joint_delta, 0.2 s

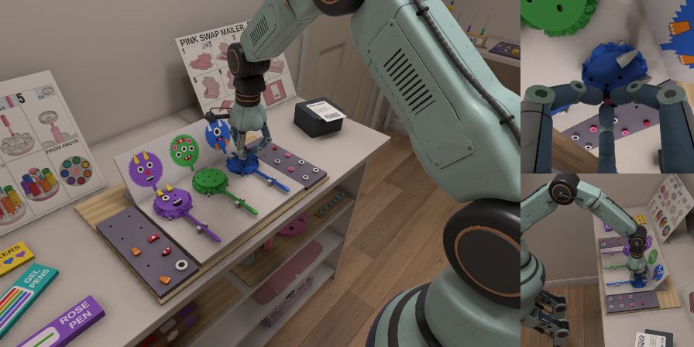R joints 21 41 85 4 47 47, 517 -206 73, 0 0 -100, 33 -94 0, 10, tips 0 -14 132, 11 6 132, -11 6 132. Torso joints 272. Base. Camera 60 393 606, 44 -65 -62, -80 -59 4

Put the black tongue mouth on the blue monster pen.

R497502505501497516490t500502499i495497497m505498497 B500500500
